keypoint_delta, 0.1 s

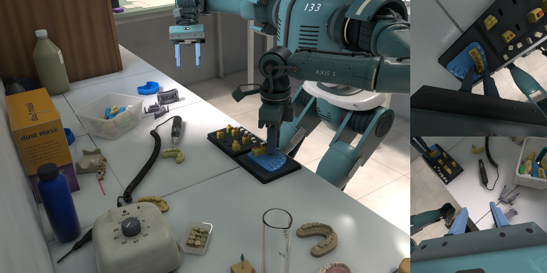R -76 373 1132, -1 77 -63, -100 0 1, 50. L 137 472 770, 0 100 0, 39 0 92, 21. Base. Camera 515, -3 49 87, 100 6 0

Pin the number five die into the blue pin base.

R500500500 L493478509502500499499500501
